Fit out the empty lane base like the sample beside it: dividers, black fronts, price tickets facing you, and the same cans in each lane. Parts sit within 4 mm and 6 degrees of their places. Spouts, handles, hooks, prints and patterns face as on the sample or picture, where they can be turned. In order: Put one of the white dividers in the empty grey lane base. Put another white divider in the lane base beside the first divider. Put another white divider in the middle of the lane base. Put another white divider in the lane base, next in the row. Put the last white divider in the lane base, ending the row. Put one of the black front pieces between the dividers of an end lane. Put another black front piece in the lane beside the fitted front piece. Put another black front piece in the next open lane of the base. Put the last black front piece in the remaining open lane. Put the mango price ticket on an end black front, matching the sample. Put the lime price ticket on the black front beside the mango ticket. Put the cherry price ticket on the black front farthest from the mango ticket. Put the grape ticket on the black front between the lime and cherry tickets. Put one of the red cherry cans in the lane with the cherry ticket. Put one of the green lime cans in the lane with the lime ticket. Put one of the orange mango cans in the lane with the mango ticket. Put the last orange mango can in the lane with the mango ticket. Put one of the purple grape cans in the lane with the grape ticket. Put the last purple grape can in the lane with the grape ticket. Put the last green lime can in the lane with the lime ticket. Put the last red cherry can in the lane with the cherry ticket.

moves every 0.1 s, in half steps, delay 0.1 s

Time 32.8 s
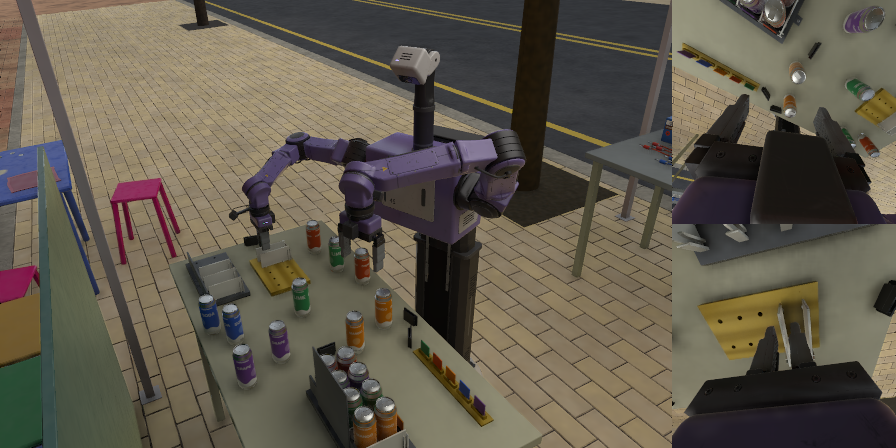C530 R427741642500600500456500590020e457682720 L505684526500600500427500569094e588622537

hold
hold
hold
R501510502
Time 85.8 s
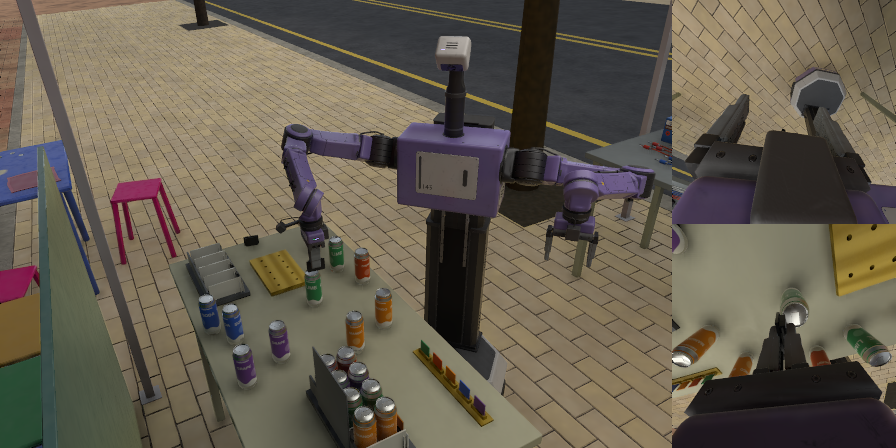C530 R468724587501600500476500597010e459655667 L644709552500600500409500540094e707678603

R355502601501574502500
R355502601503574501500
R353502602503574501500
R352502600503574501500
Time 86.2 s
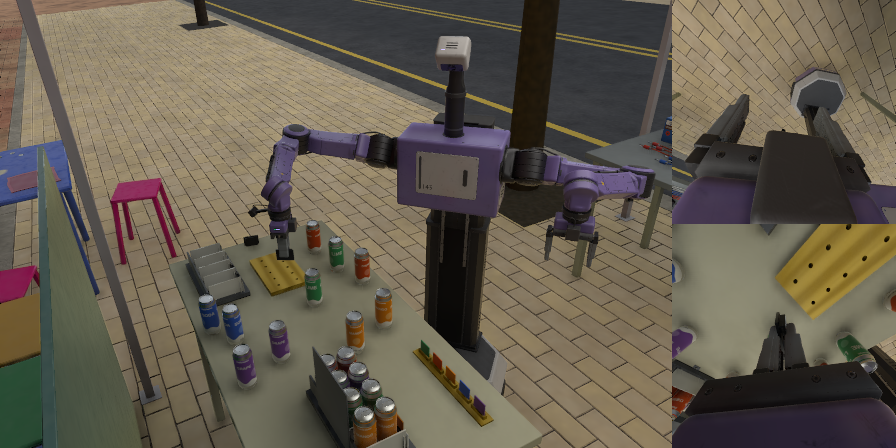C530 R444724604501600499518501598010e456662685 L644709552500600500409500540094e707678603

R352502600503574501500
R353502602503574501500
R353502602503574501500
R355504601501572502500
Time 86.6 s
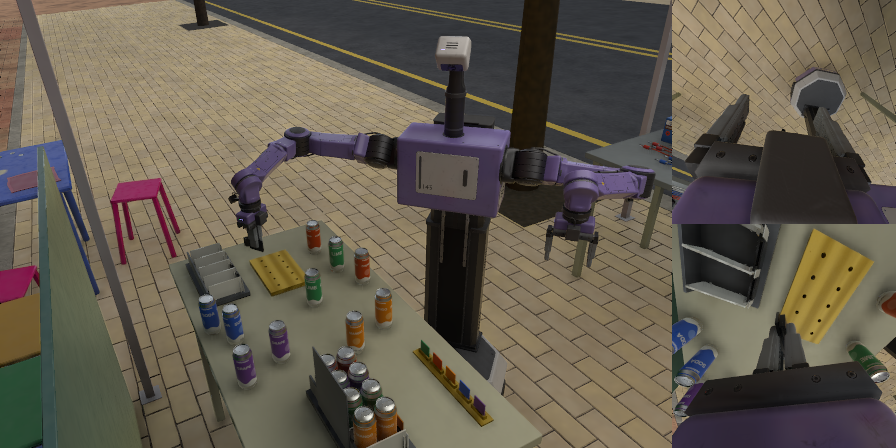C530 R420725620501600500558500582010e457667695 L644709552500600500409500540094e707678603

R363512595501568502500
R377526587503560503500
R405552567503548503500
R431574547503534503500
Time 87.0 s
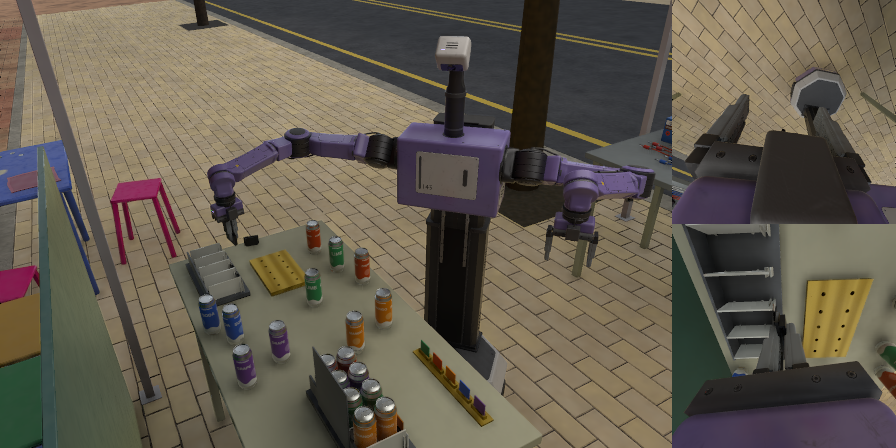C530 R400726634501600499582499558010e457669696 L644709552500600500409500540094e707678603

R461576526
R479560512
R494534505499502503500
R498516501
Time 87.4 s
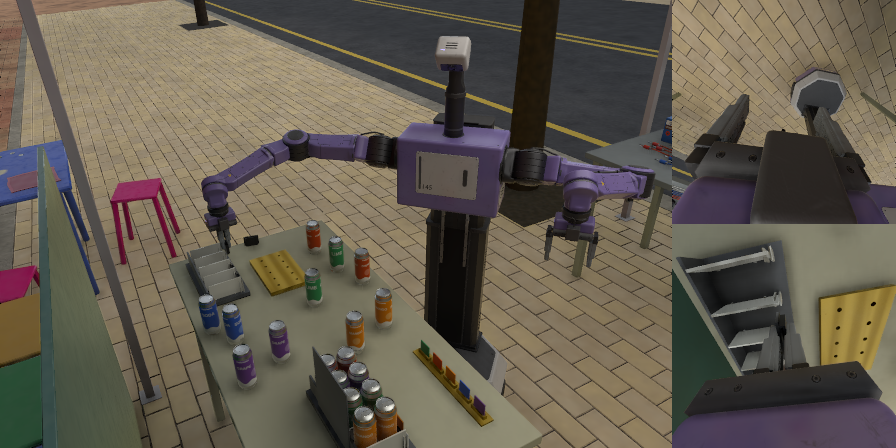C530 R392739640500600501589499545010e456669692 L644709552500600500409500540094e707678603

hold
R500500500500500500500
hold
hold
R498504501
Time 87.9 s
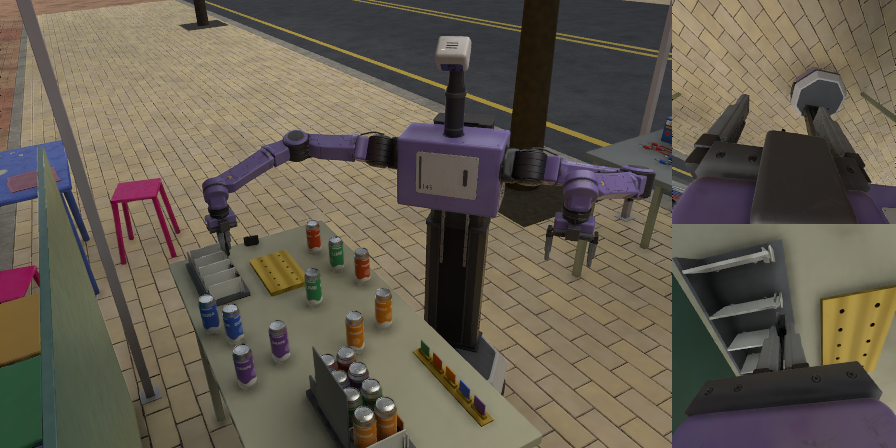C530 R392740640500600500590500545010e456670692 L644709552500600500409500540094e707678603

R499512503
R499532503
R500550500
R500566500
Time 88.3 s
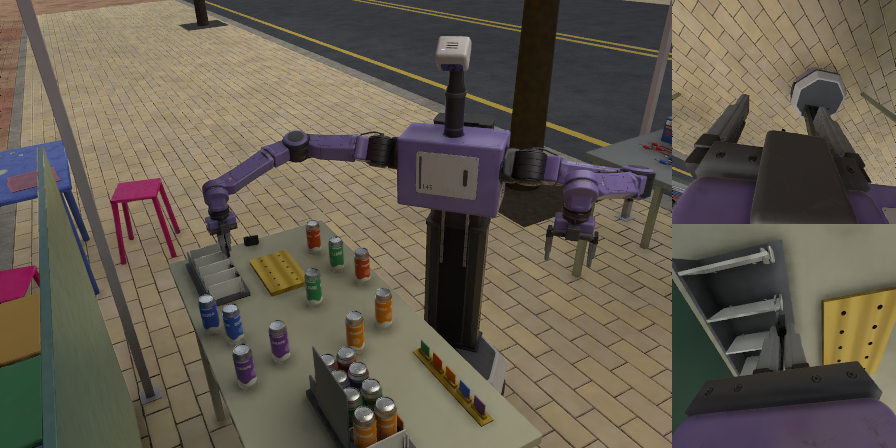C530 R391742641500600500590500545010e456670692 L644709552500600500409500540094e707678603

R500570500
R500562500
R500548500
R500528500
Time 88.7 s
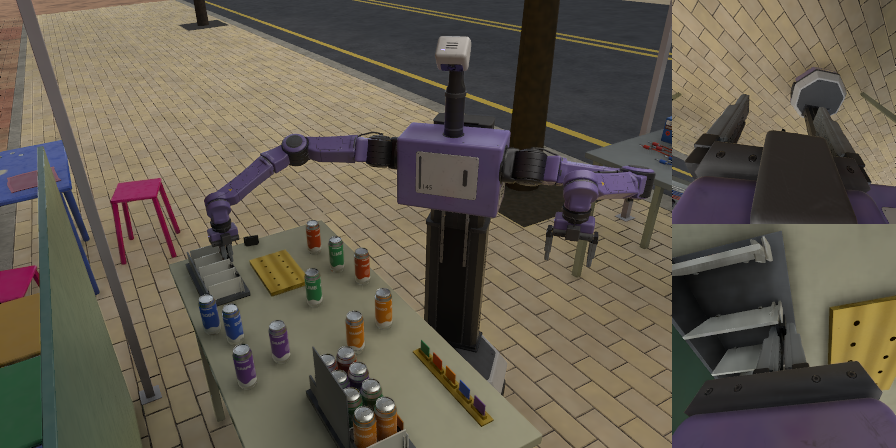C530 R391754640500600500590500545010e455672688 L644709552500600500409500540094e707678603

hold
R500506500
hold
hold
R500504500
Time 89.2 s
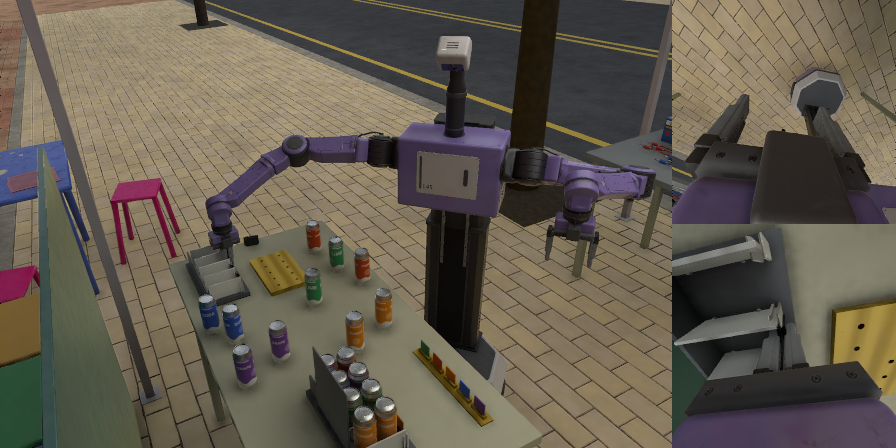C530 R391756640500600500590500545010e455673687 L645709552500600500409500540094e707678603

R500502500499500498511
hold
hold
R500498500500500500500
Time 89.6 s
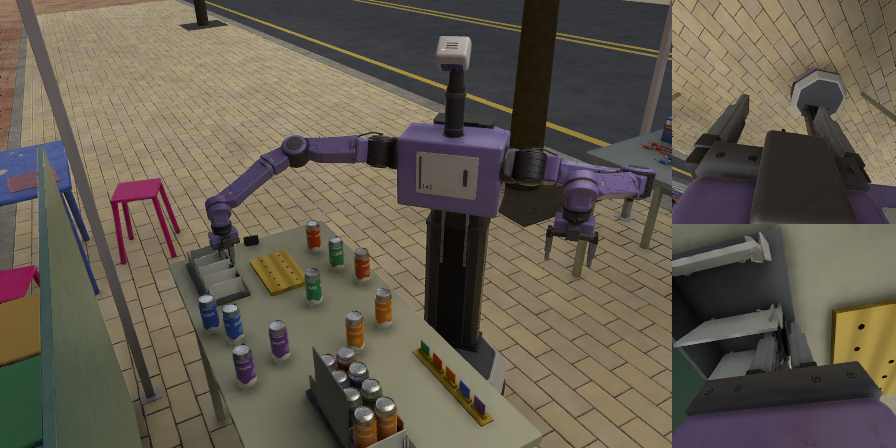C530 R391756641501600500590499544021e455673687 L644709552500600500409500540094e707678603

hold
hold
hold
hold
R500486500
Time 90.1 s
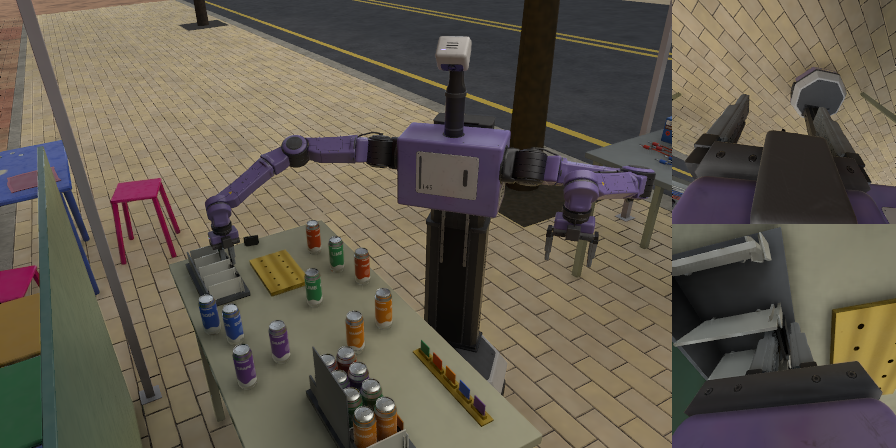C530 R391756641500600500590500544021e455673687 L644709552500600500409500540094e707678603

R500468500
R500442500
R500426500
R501432502
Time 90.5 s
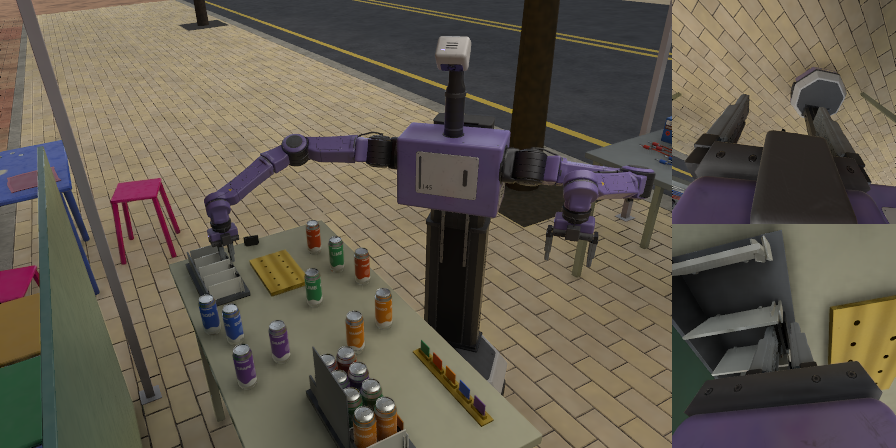C530 R391753640500600500590500544021e455672689 L644709552500600500409500540094e707678603

R502450504500498500506
R505474515500488500500
R509490529500474500500
R518498558500450500500
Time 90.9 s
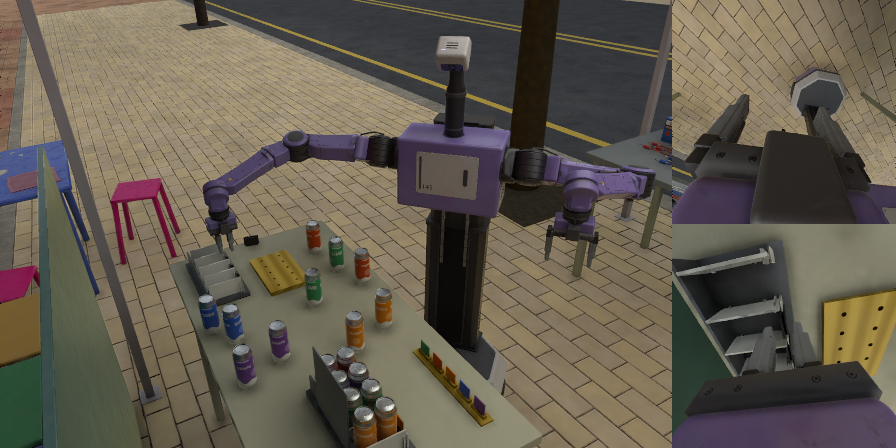C530 R392742641500600500589500546027e456670693 L644709552500600500409500540094e707678603

R527502582500428500500
R533506601500410500500
R536510613500400500500
R537520619502394499500
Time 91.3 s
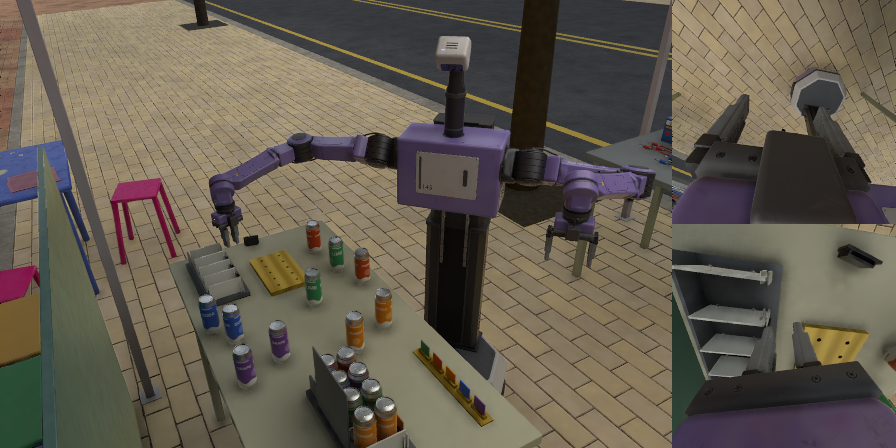C530 R395742653500600500567500574027e460678707 L644709552500600500409500540094e707678603

R538526621502394499500
R535532616502400499500
R532532604500410500500
R524526581500430500500
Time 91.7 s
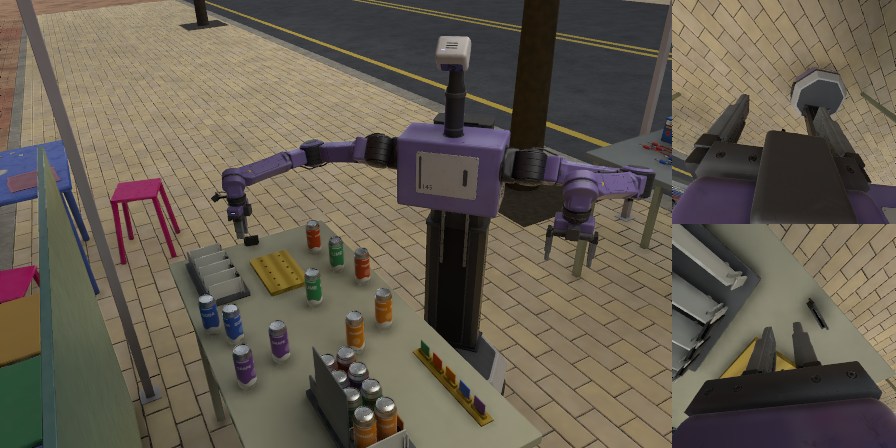C530 R402746672500600500512500599027e470689722 L644709552500600500409500540094e707678603

R517520556500450500500
R509512529502472499500
hold
R502502504
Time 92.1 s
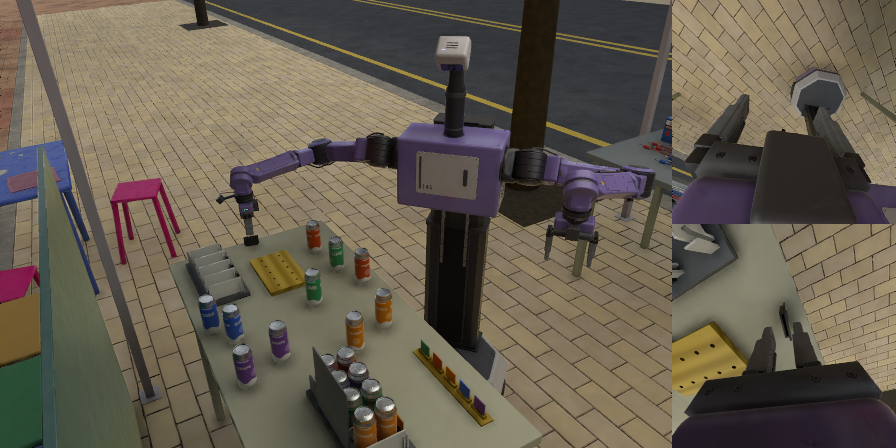C530 R405749683500600499480501598027e476691729 L644709552500600500409500540094e707678603

hold
hold
hold
R497510499
R497520497499502503500
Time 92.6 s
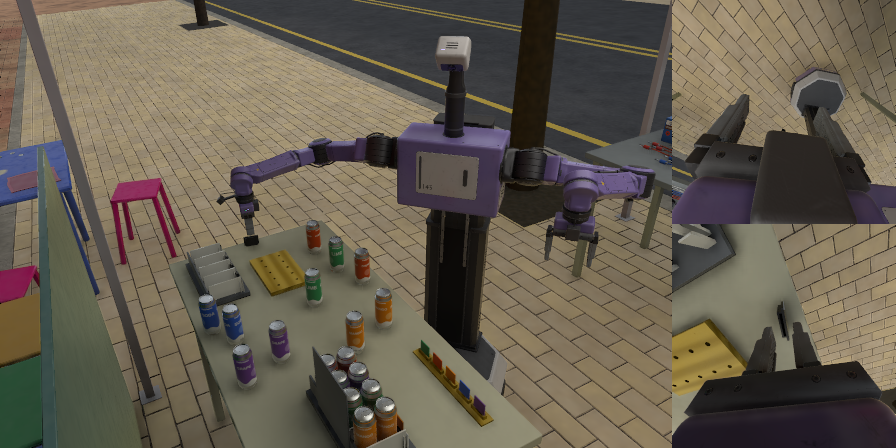C530 R405750684501600500477500597027e476691729 L644709552500600500409500540094e707678603

R497532497
R497540499
R500542500500500500500e498506496
R500538500e496502495
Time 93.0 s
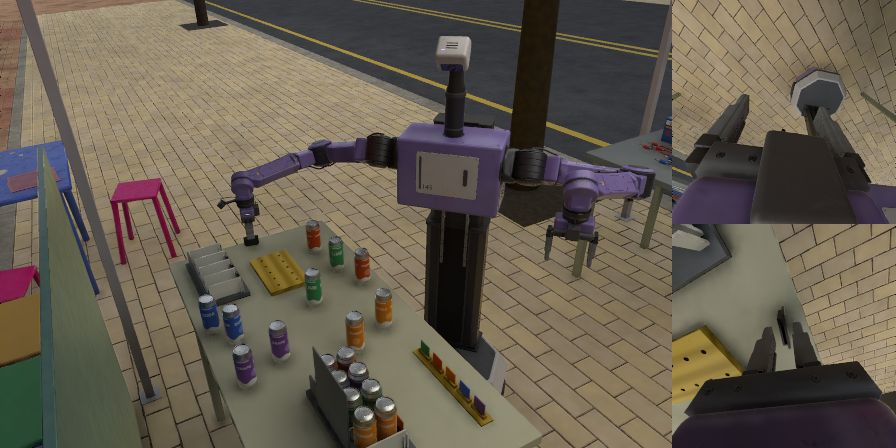C530 R405755684500600500478500597027e476693729 L644709552500600500409500540094e707678603

R500524500
R500512500
hold
R500500500500500500473
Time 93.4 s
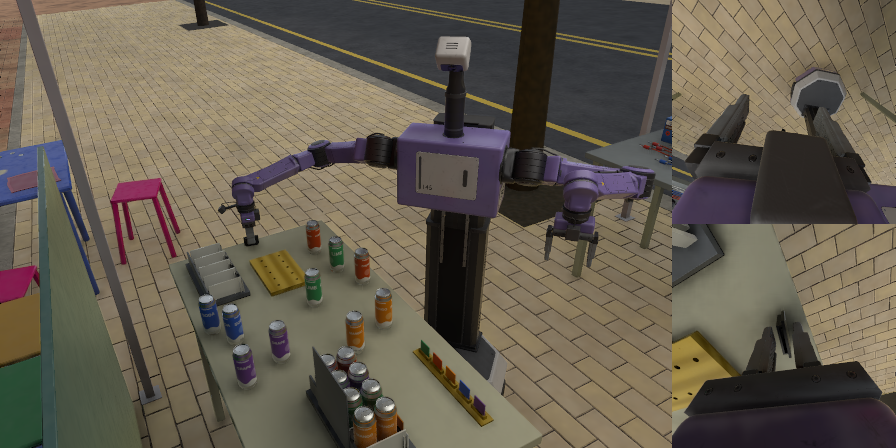C530 R405760684500600500477500597027e475693728 L644709552500600500409500540094e707678603

hold
hold
hold
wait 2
R500486500
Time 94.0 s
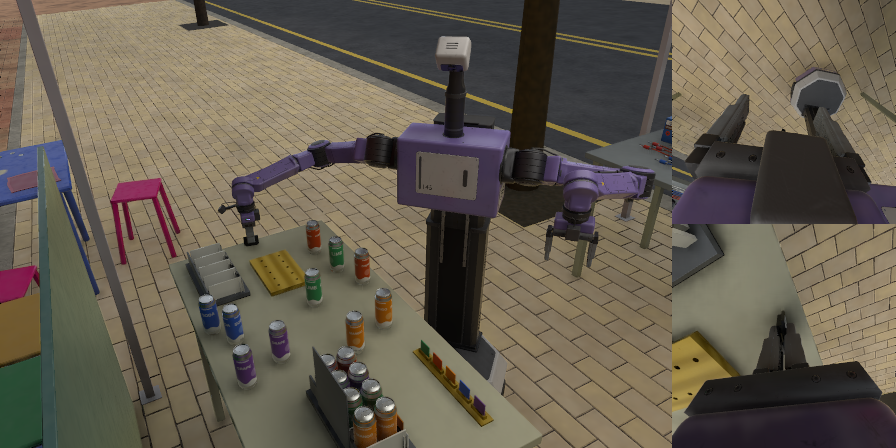C530 R405760684500600500477500597010e475693728 L644709552500600500409500540094e707678603

R500470500
R499438498500496500500
R498414495500488500500
R490400483500470500500
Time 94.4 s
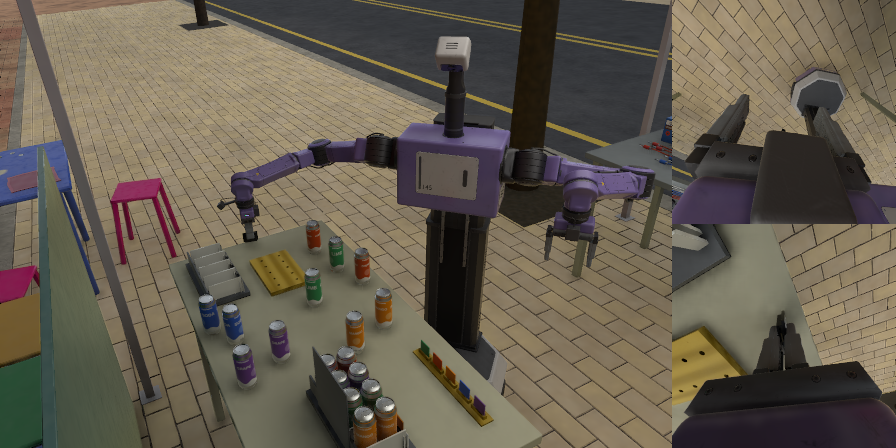C530 R404753684500600500476500597010e475692729 L644709552500600500409500540094e707678603

R482406471500450500500
R472430458502428499500
R465458448502412499500
R461480443500402500500
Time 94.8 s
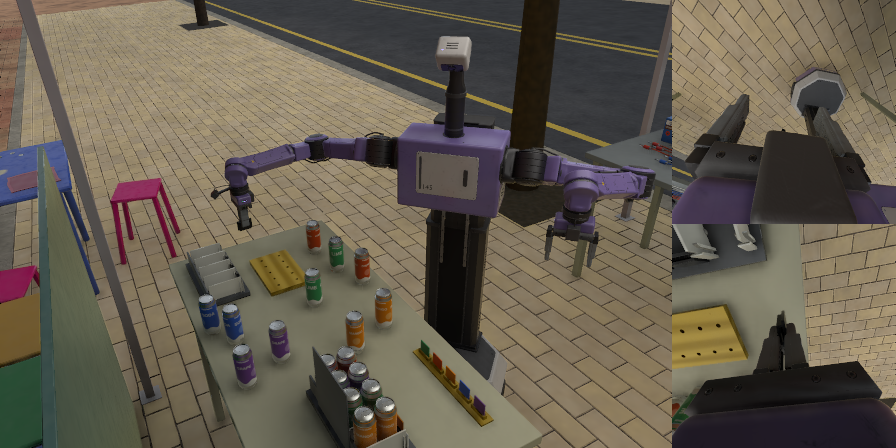C530 R402740680500600500454500589010e472686727 L644709552500600500409500540094e707678603

R460492441500398500500
R460498441500398500500
R462500440500398500500
R462500440498398501500
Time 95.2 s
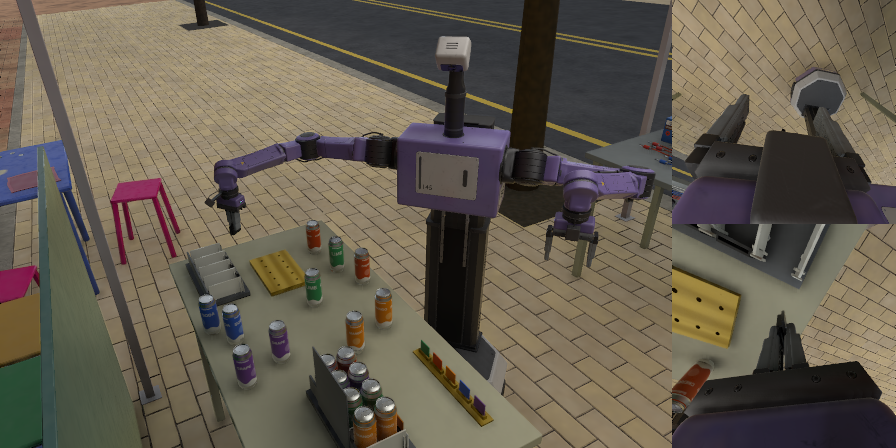C530 R395737669500600500409500542010e465680717 L644709552500600500409500540094e707678603

R463500442498398501500
R462500445498402501500
R465500448501410502500
R472500458501428502500
